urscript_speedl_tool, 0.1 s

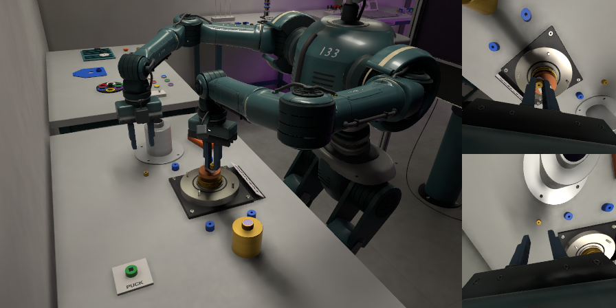R -230 485 869, 0 100 -1, 91 0 41, 37. L -35 492 779, 0 100 0, -90 0 44, 14. Base. Camera 593, 1 51 86, 100 -2 0

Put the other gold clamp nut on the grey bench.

speedl(in_tool([0.000, 0.000, 0.000, 0.00, 0.00, 0.00]), a=5) # right
rq_move(170) # right
speedl(in_tool([0.000, 0.000, -0.004, 0.00, 0.00, -1.02]), a=5) # left
rq_move(255) # left
set_base([0.000, 0.000, 0.00])
